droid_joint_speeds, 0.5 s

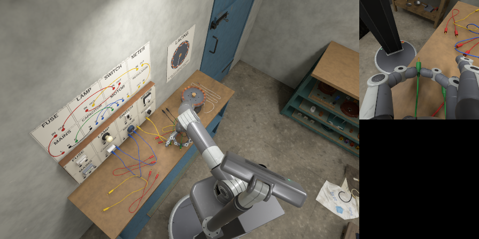R joints -13 77 -30 74 -97 -113 123, 507 50 873, -66 40 -63, 50 87 3, 5, tips 0 -16 158, 30 98 175, 0 12 161, -30 100 174. Torso joints 885. Base. Camera -116 444 2381, 46 -26 -85, -39 -92 7

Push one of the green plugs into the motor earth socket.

[-0.23, -0.20, 0.05, 0.52, 0.20, 0.20, 0.06, 1.00, 0.000, 0.000, 0.000, 0.000, -0.009, 0.002, 0.000, 0.000, 0.000, 0.000, -0.006, 0.002, -0.001, 0.000, 0.000, 0.000]
